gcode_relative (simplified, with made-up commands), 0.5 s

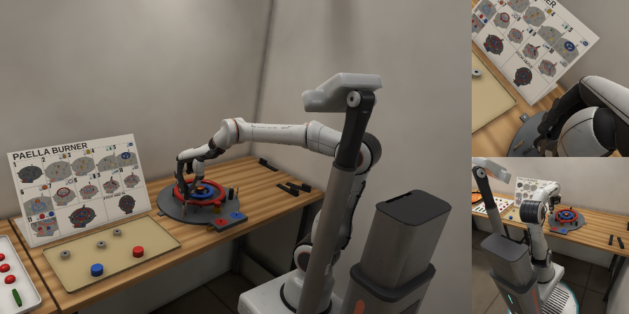R 524 202 128, 1 5 -100, 89 45 4, 7, tips 21 51 176, 34 78 179, 8 80 177, -15 61 79, -31 59 72. Base. Camera -480 796 760, 72 -57 -39, -58 -81 12

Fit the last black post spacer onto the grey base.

G91 G1 X0.1 Y0.1 Z-8.4 A0.4 B0.1 C0.0 S0.0
